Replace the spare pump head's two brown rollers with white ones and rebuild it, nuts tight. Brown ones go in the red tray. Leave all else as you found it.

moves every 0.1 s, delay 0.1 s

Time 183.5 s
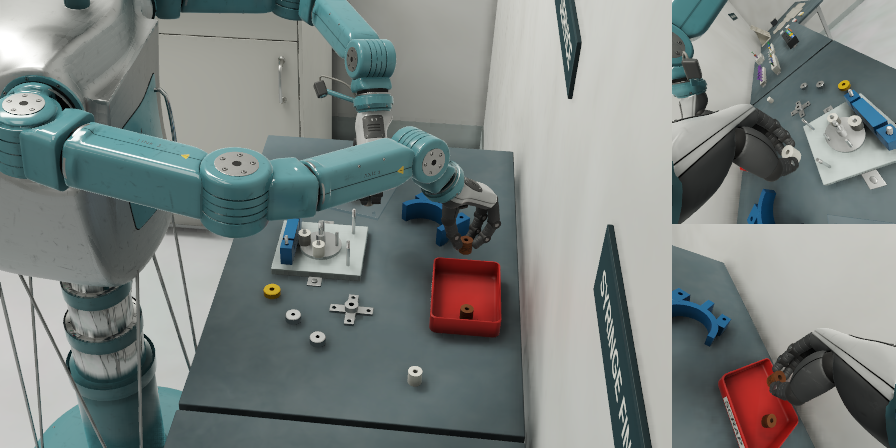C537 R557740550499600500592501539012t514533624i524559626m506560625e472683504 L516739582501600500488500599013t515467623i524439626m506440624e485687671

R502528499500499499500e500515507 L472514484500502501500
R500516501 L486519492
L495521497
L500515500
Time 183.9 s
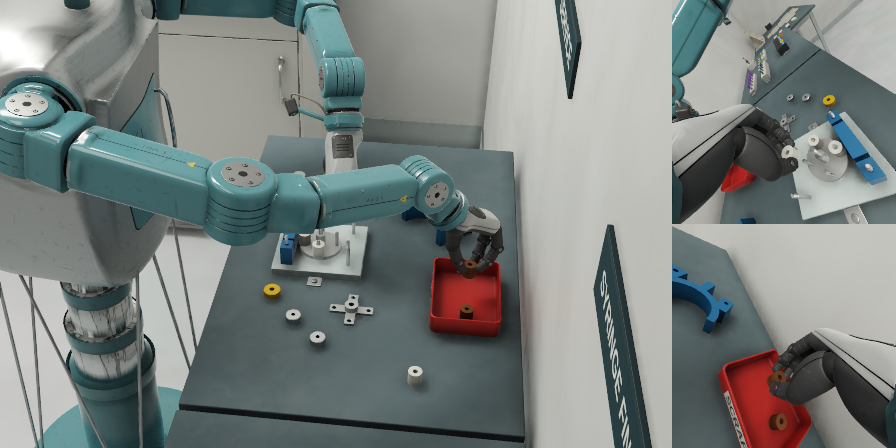C537 R559750549500600500592500540012t514533624i524559626m506560625e473689508 L505745576500600500491500600013t514467623i524439625m506440624e486689669

hold
L500501500
hold
hold
R500505500 L500500501
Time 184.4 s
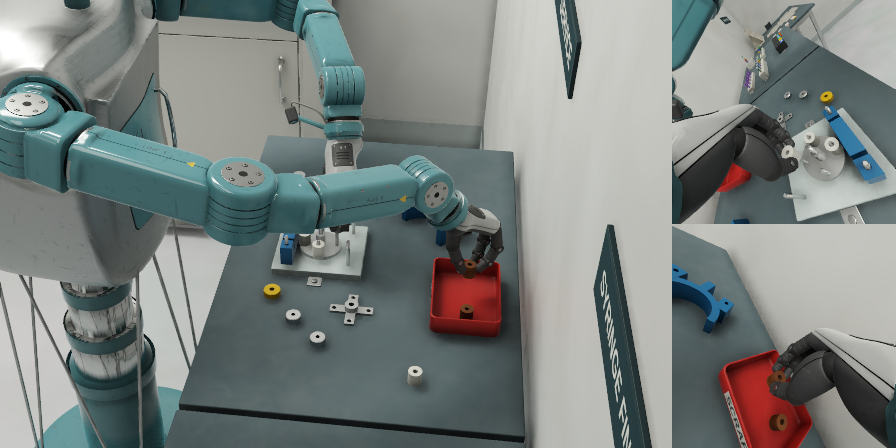C537 R559750549500600500592500540012t514533624i524559626m506560625e473689508 L505748576500600500491500600013t514467623i524439625m506440624e486691668

R500512500 L499501502
R500519500 L499505501
R500522500 L500509500
R500519500 L500514500
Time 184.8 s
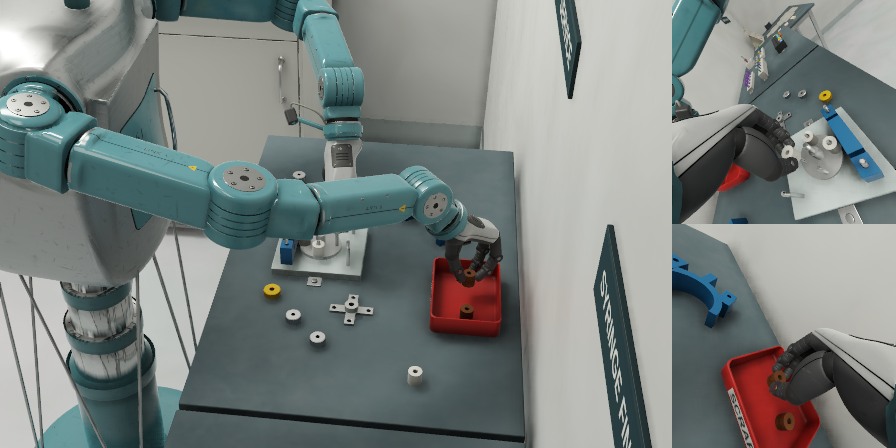C537 R559756549500600500592500540012t514533624i524559626m506560625e473692509 L505749576500600500491500600013t514467623i524439625m506440624e485691669

R500513500 L500518500e499506498
R500506500 L500517500
L500512500
L500506500
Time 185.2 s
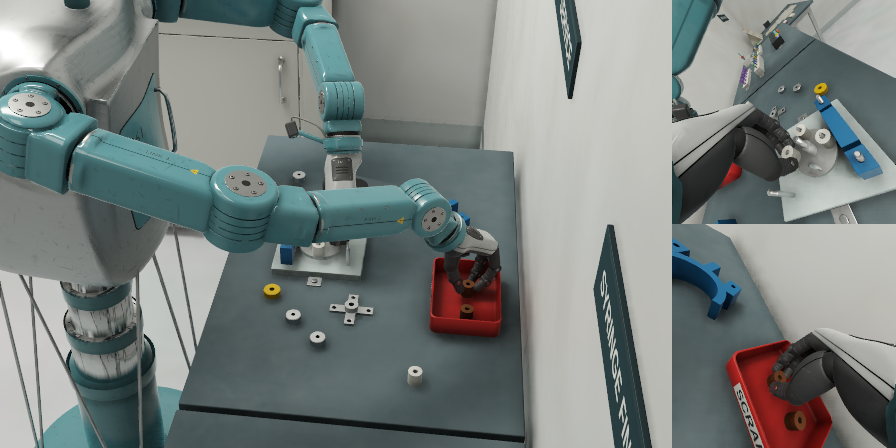C537 R559760549500600500592500540012t514532624i524559625m506560624e472695511 L505756576500600500491500600013t514467623i523439625m506440624e485694668

hold
R500501500t503515496i497490497m500494498
hold
hold
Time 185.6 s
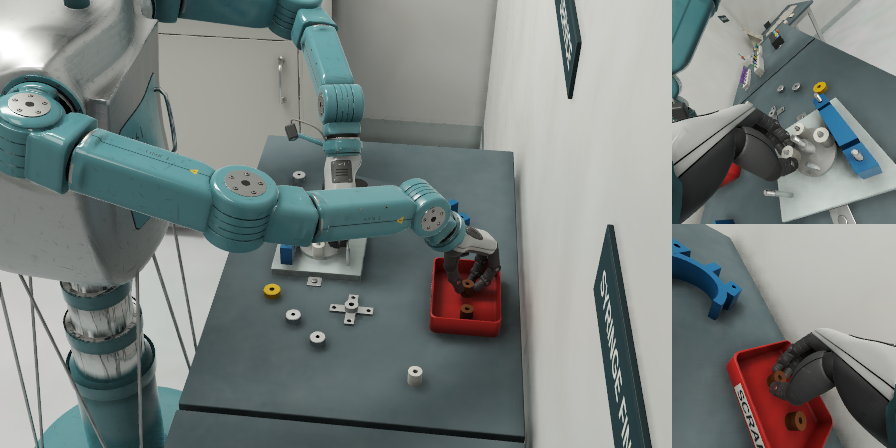C537 R558760549500600500592500540012t514532624i524559626m506560625e472695511 L505756576500600500491500600013t514467624i523439625m506440624e485695668

Rt501508498i500495498m500497499 Lt502493498i499505498m500502499
Rt500500499i501500500m500501500 Lt500501500i500501500m500501500
Rt500499500i501501500 Li500499500m500499500
Rt500499500i500502500m500502500 Lt500501500i500498500m500498500
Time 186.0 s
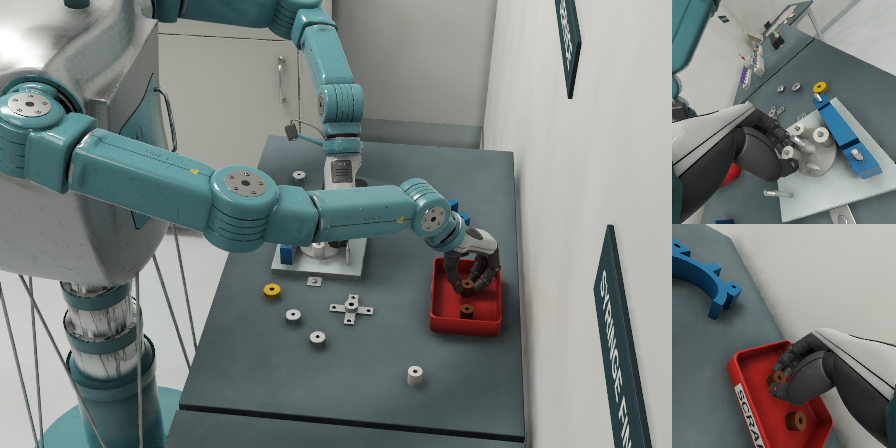C537 R558760549500600500592500540015t514531624i524560626m506561625e472695511 L505756576500600499491501600015t514469624i524439626m506440625e485695668

Rt500499500i500502500m500502500 Lt500501500i500497500m500497500
Rt500498500i500503500m500503500 Lt500502500i500497500m500496500
Rt500493500i500509500m500507500 Lt500509500i500491500m500489500
Rt501495500 Lt501514500i500487500m500480500
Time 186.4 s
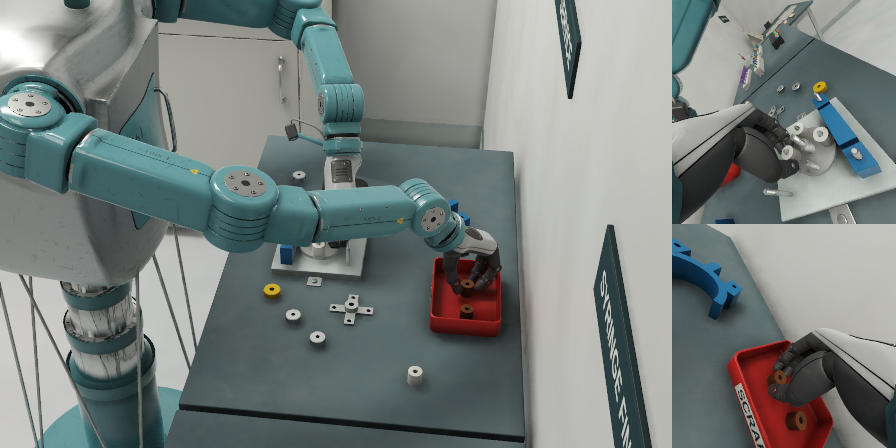C537 R558760549500600500592500540020t514529624i524563626m506564625e472695511 L505756576500600499491501600019t514471624i524435625m506438624e485695668

Rm500505500 Lt501518501i500483500m500472500
Rt501499500 Lt501514500i500486500m500469499
Lt500509500m499472498
Lt500504500m498484498
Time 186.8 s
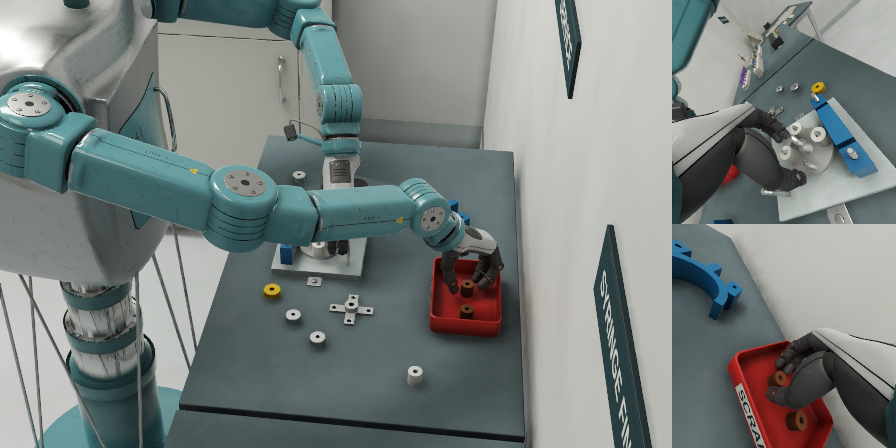C537 R558760549500600500592500540031t515524624i524570626m506570625e472695511 L505757576500600499491501600061t515489624i524417626m507410624e485695669

Lm498493499
Lm498499501
Lm498505502
Lm498508502
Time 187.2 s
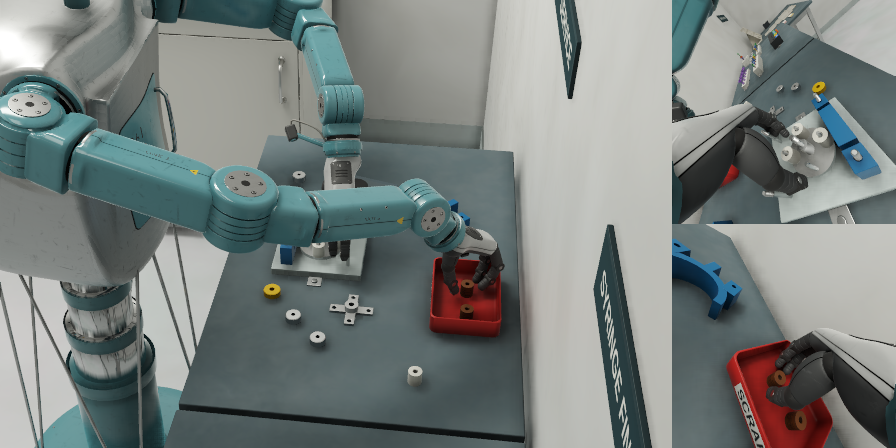C537 R558760549500600500592500540031t515524624i524570626m506570625e472695511 L505756576500600500491500600070t515492624i524415626m507400623e485695668

R500495500 L501496501m498510502
R500486500 L501489502m499511501
R499479497500501500500 L502478502m499513501
R496476492 L503467501m499511500
